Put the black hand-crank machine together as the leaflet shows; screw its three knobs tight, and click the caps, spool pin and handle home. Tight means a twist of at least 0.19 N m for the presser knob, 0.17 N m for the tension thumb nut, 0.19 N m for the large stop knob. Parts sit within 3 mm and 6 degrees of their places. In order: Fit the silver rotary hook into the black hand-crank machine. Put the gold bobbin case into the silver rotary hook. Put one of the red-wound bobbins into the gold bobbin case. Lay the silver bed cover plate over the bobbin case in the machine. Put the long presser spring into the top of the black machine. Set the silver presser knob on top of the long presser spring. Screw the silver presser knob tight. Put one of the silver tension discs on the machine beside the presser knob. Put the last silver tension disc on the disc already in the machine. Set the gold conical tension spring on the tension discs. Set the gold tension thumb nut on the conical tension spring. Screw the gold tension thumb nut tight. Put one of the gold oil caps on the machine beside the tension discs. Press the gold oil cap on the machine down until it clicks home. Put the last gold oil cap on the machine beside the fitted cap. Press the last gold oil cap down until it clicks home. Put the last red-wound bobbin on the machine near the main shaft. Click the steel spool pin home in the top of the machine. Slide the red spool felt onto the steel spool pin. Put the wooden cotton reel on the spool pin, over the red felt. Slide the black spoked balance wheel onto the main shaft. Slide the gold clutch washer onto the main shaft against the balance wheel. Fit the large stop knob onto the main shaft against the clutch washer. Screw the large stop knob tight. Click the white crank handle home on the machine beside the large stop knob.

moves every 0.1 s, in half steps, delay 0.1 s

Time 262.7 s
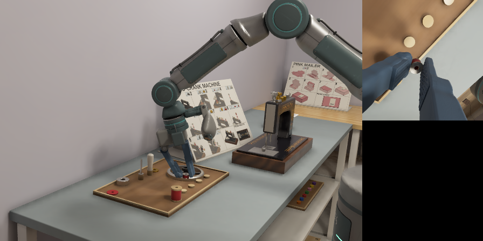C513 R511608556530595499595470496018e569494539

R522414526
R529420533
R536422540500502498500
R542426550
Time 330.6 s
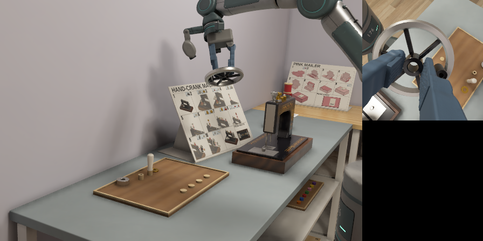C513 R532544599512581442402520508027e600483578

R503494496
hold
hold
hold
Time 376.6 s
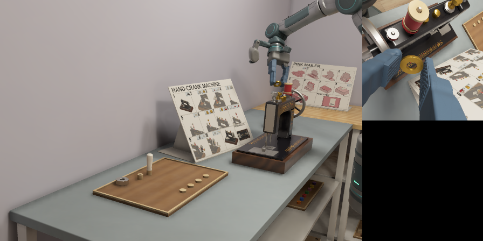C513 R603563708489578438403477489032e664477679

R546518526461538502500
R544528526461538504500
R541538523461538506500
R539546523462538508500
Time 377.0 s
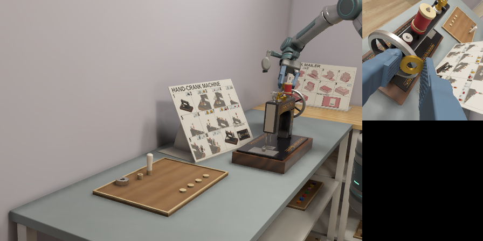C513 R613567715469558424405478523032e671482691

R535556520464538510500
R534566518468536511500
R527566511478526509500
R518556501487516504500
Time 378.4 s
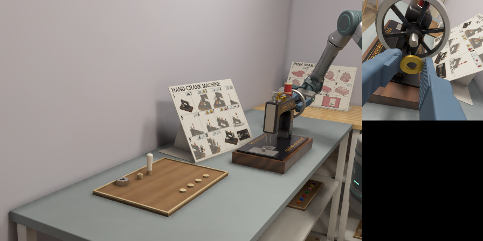C513 R622588719439528426421485559032e679497708

R503486496
R505486497
R505486495
R505486495500500502500
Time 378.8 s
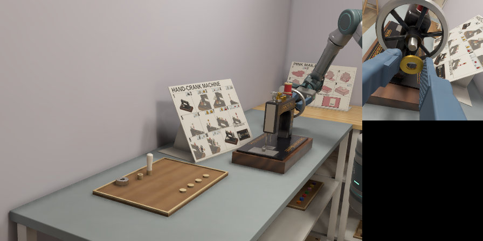C513 R622586718439529426421485559032e679496707

R505486495
R503486494
R503488492
R502488490
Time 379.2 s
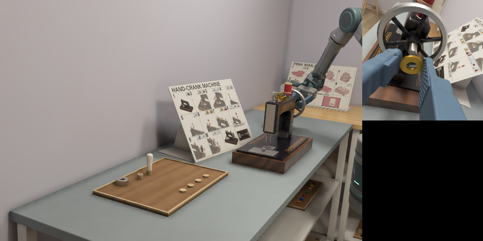C513 R622584718439528426421484559032e680494706

R500490490
R498492489
R496496489
R496496487
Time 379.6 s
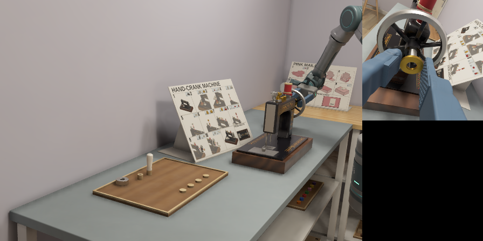C513 R622583716439528426421484559032e680492705

R496496487
R496496487
R496496489
R496498489
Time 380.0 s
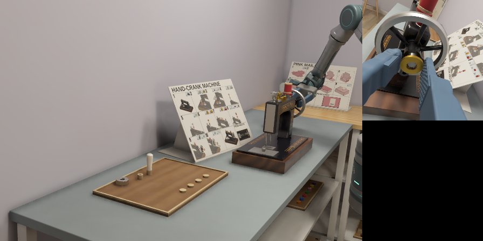C513 R621582714439528426421484559032e679491704

R496498487
R496498487
R496498487
R496498487
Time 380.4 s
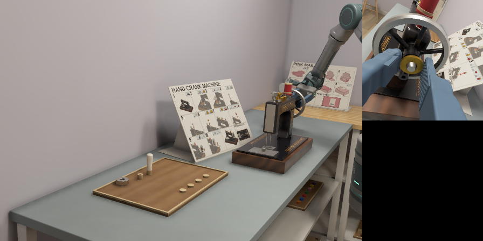C513 R620582712439528426421484559032e678491703

R496498487
R496496487
R496496489
R501498496
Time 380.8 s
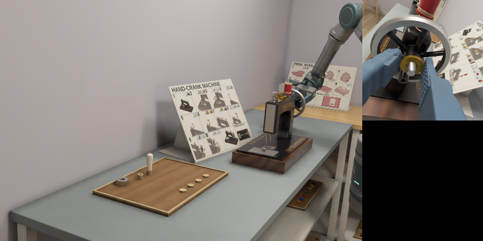C513 R619583710439528426421484559032e678490702

hold
hold
hold
hold
hold
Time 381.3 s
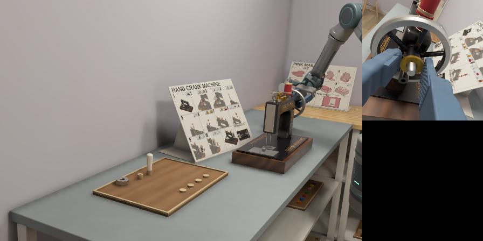C513 R619583710439528426421484559032e678490702

R502498498
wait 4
R502498498500500500510
R502498498500500500509
hold
hold
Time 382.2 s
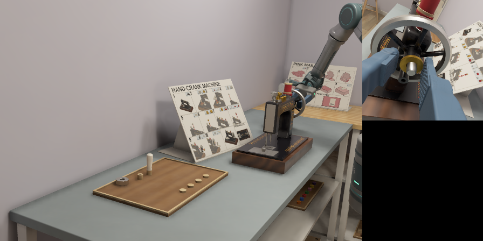C513 R619583710439528426421484559041e678490703

R500496498
R498496498
R501496504
R510496516
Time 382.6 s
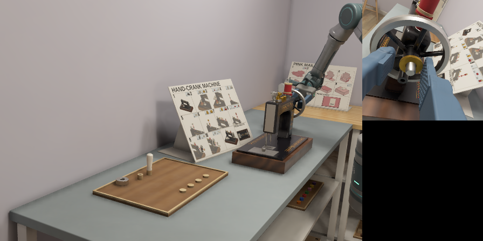C513 R619582711439528426421484559041e678491703

R517496529502500500507
R522494538502498498500
R516486539504492499500
R501476533507486497500
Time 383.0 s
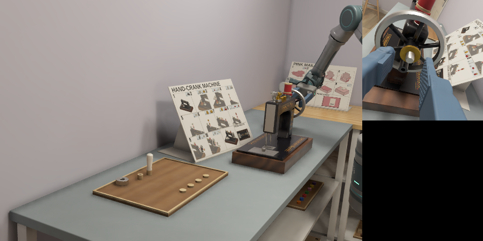C513 R622581719441530425420484557048e680493705

R479466519513478496500
R459458505519470493500
R446454493525464494500
R444458483528460492500
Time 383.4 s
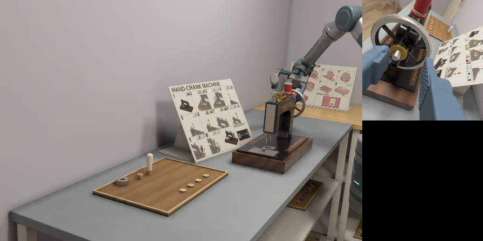C513 R614574721458542419409482537048e672492702

R444462472529460495500
R443468466531460495500
R438472457531462497500
R428476445531464499500
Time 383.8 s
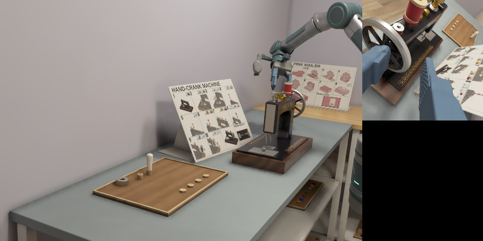C513 R604568716482559421402481509048e663490695

R424480435524474500500
R427488427514486500500
R437494431
R447498440
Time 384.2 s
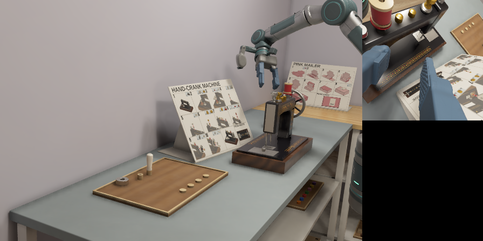C513 R586565701495570429402482489048e652486683

R461500453
R475498469500502502500
R487496482
R495496491
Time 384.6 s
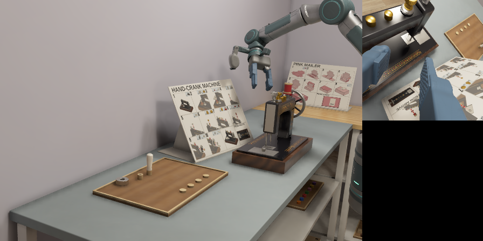C513 R580565694494570429402481490048e649486679

hold
hold
hold
B501501500
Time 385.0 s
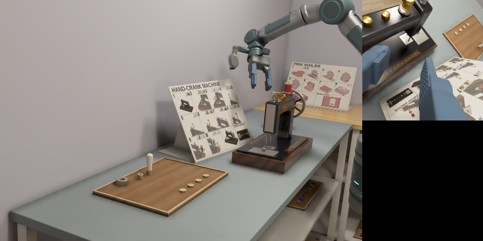C513 R579565693493570429402481490048e649486679

B503506500
B506514500
B510523500
B513532500
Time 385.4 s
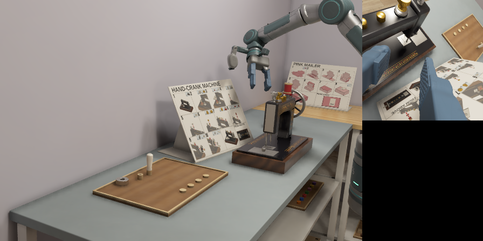C513 R577565689493569428402481490048e646486674

B517540501
B520546501
B523552501
B525557500
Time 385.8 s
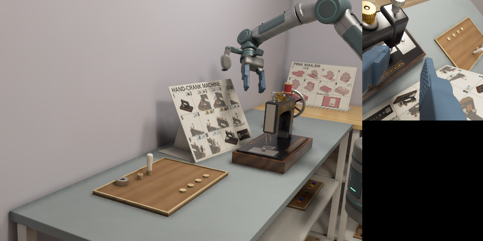C513 R566565671493570428402481490048e636486657

R502496498 B526561501
B527564501
B528566501
B529567501
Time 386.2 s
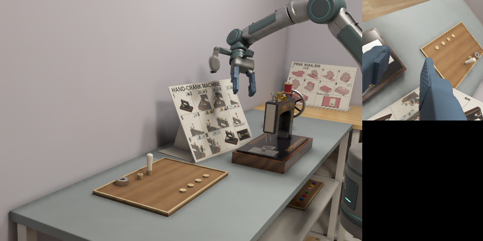C513 R552565645494570429402481490048e621486632

B528566501
B527563501
B526560501
B525556501
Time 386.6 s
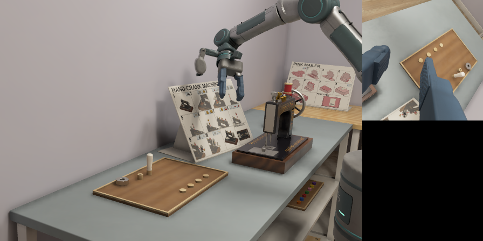C513 R537565620494570429402481490048e607486606

B522551500
B519545500
B516538500
B513530501
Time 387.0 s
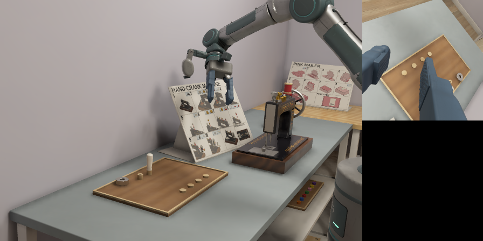C513 R527565601494570429402481490048e596486588

B510521501
B506513500
hold
hold
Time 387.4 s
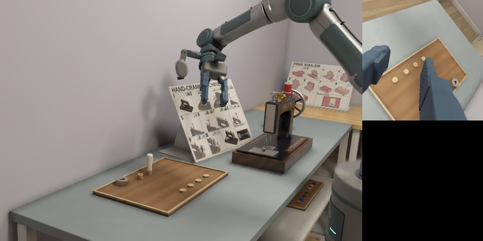C513 R523565595494570429402481489048e593486582

hold
hold
hold
hold
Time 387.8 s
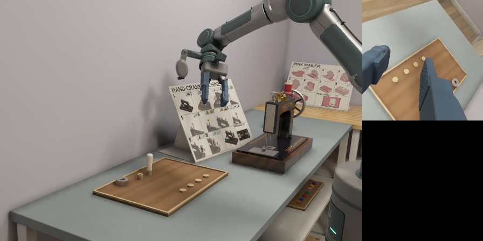C513 R523565596494570428402481489048e593486582

hold
hold
R501498496
R489506492502498500500
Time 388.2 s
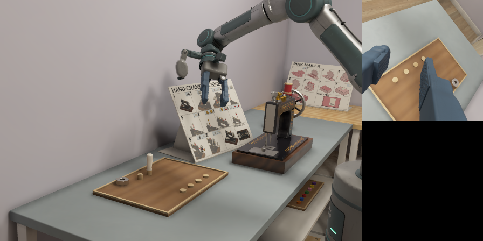C513 R523565595494570428402481489048e593486582

R476518486504496501500
R455534476510490502500
R440546468516484503500
R426556459524476504500
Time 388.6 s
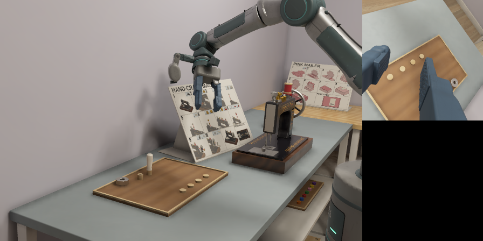C513 R514572591498574433404481481048e586491580

R418560458532470505500
R416560460535466508500
R417556462535464510500
R421552464535464512500
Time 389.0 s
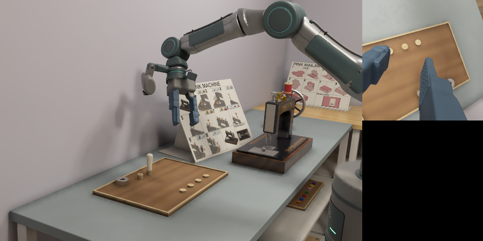C513 R496585583509587452412484455048e572501572

R421550464534464514500
R423550465534464516500
R421552464532462515500
R417556464532462515500
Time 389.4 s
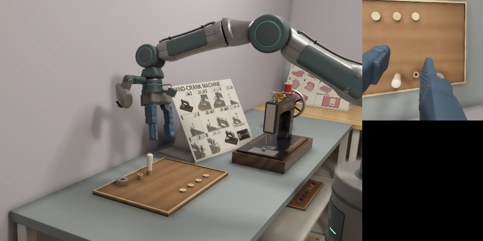C513 R479596576510597477430490430048e561510561

R415560464530464517500
R419562464526468516500
R428562470522472514500
R445562477514482511500
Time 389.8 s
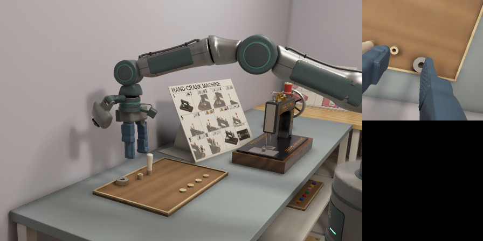C513 R462609568503600497449499414048e552526552

R464556484507490507500
R485542493
R496528497
R502512498
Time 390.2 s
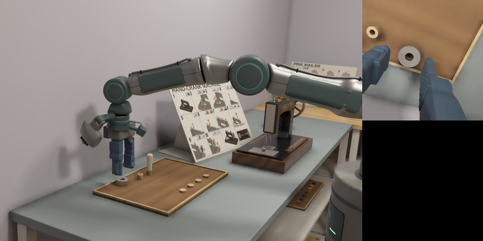C513 R457619566500600500453500412048e549536550

hold
hold
hold
hold
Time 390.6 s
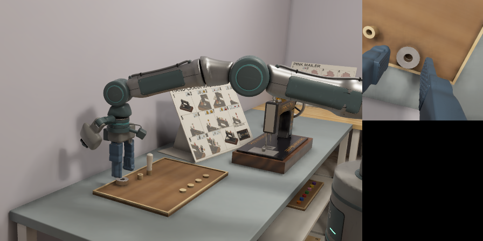C513 R457620566500600500453500412048e549536550

R506498501
hold
R506496501
hold
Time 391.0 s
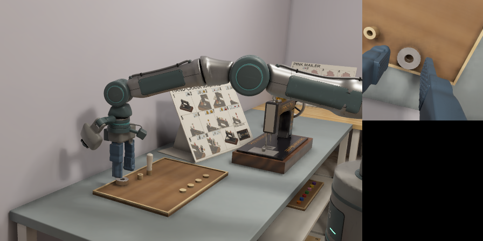C513 R457620566500600500453500412048e549535550

hold
hold
hold
hold
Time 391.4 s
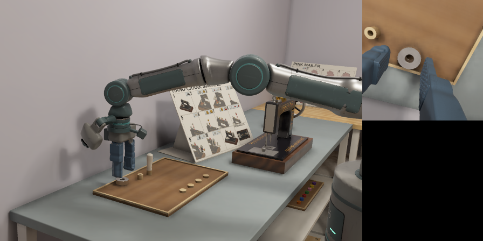C513 R457620566500600500453500412048e549535550

hold
hold
hold
hold
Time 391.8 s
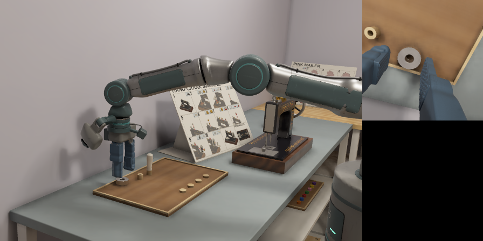C513 R457620566500600500453500412048e549535550

hold
R504512501502498500500
R502528500
R502534500
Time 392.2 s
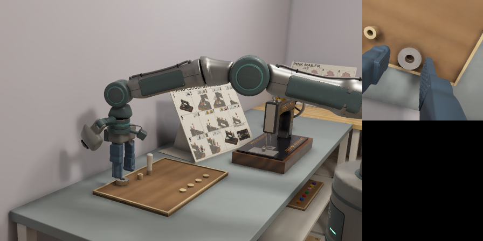C513 R457621567500600500454500411048e549536550

R504528501
R506514501
R506506501500500500493
hold
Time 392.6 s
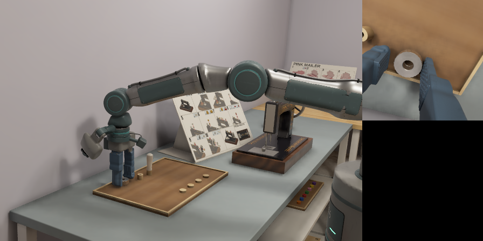C513 R457627567500600500454500411048e548540550

R504500501
R504500499
hold
hold
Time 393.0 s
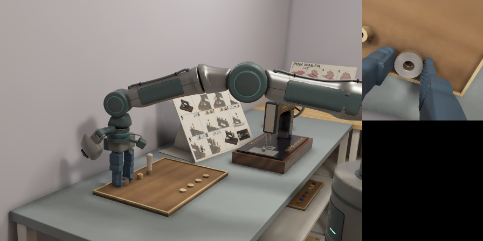C513 R457627567500600500454501411041e548540550

R504496499
R504496499500500502493
hold
hold
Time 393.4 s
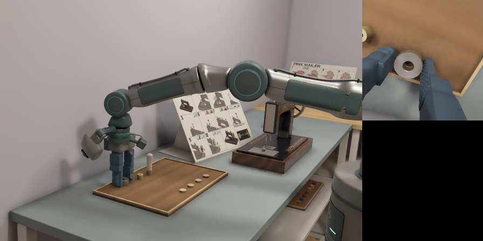C513 R457627567500600500454500411039e548539550

hold
hold
R504496499500500500495
hold
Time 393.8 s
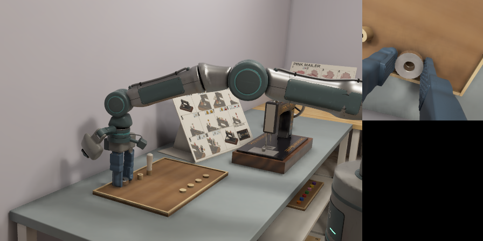C513 R457627567500600500454500411038e548539551

hold
hold
hold
hold
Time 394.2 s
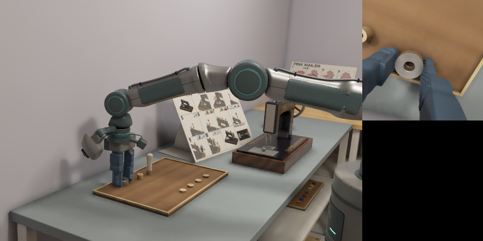C513 R457627567500600500454500411038e548539551

hold
hold
hold
hold
